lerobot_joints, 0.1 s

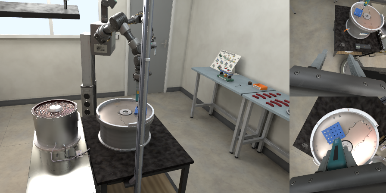R joints -42 129 -13 96 -27 23 139, 410 -623 1118, 0 0 -100, -30 -96 0, 34. L joints 115 30 -124 115 -22 8 -82, 512 50 1235, 11 -63 -77, -98 -18 0, 60. Torso joints 938. Base. Camera 431 -2162 1711, 2 92 -39, 100 1 6
{"right_j1.pos": -41.5, "right_j2.pos": 128.9, "right_j3.pos": -13.0, "right_j4.pos": 96.0, "right_j5.pos": -26.7, "right_j6.pos": 22.8, "right_j7.pos": 138.5, "right_grip.pos": 31, "left_j1.pos": 115.1, "left_j2.pos": 29.8, "left_j3.pos": -123.9, "left_j4.pos": 114.8, "left_j5.pos": -22.0, "left_j6.pos": 7.7, "left_j7.pos": -81.6, "left_grip.pos": 54, "t1.pos": 938.2, "forward.pos": 0.0, "left.pos": 0.0, "turn_left.pos": 0.0}

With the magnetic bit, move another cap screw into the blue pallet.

{"right_j1.pos": -36.6, "right_j2.pos": 129.5, "right_j3.pos": -16.3, "right_j4.pos": 97.7, "right_j5.pos": -27.6, "right_j6.pos": 23.9, "right_j7.pos": 137.6, "right_grip.pos": 0, "left_j1.pos": 115.1, "left_j2.pos": 30.0, "left_j3.pos": -123.9, "left_j4.pos": 115.1, "left_j5.pos": -22.0, "left_j6.pos": 7.5, "left_j7.pos": -81.6, "left_grip.pos": 54, "t1.pos": 938.3, "forward.pos": 0.0, "left.pos": 0.2, "turn_left.pos": 0.0}
